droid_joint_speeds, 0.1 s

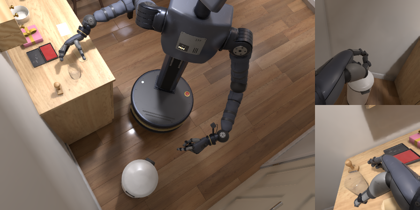R joints -57 12 60 112 100 -29 16, 217 -577 885, 81 30 -51, 34 -94 0, 96, tips 15 -13 123, 21 106 124, 4 106 125, -13 107 122, -28 104 102. L joints 4 26 -14 80 98 -52 -34, 475 140 730, -13 -77 -63, -92 33 -21, 0, tips 33 -79 94, 29 -110 121, 5 -40 64, -10 -38 59, -22 -38 54. Torso joints 694. Camera 867 -145 2071, -40 6 -92, -21 97 15

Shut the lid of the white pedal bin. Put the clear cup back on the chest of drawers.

[-0.13, -0.08, 0.32, -0.01, 0.29, -0.27, -0.13, 0.00, 0.000, 0.000, 0.000, 0.000, 0.000, 0.000, 0.000, 0.000, 0.000, 0.000, 0.000, 0.000, 0.000, 0.000, 0.000, 0.01, 0.00, 0.00, -0.01, 0.00, 0.00, 0.00, 1.00, 0.000, 0.000, 0.000, 0.000, 0.000, 0.000, 0.000, 0.000, 0.000, 0.000, 0.000, 0.000, 0.000, 0.000, 0.000, 0.000]
